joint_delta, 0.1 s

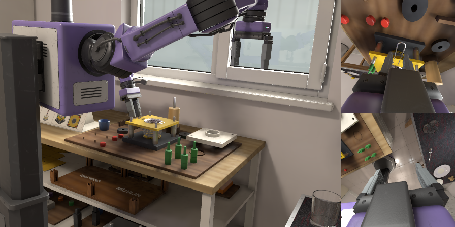R joints 161 65 35 99 -21 -124 66, 450 -400 419, 0 0 -100, 0 -100 0, 94. L joints 93 59 66 99 -54 -63 148, 507 219 119, 3 -40 -92, 98 19 -5, 30. Torso joints 822. Base. Camera -449 -992 515, 68 69 -24, 72 -69 4

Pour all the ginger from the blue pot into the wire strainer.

L509503500504505490506500 B500500500
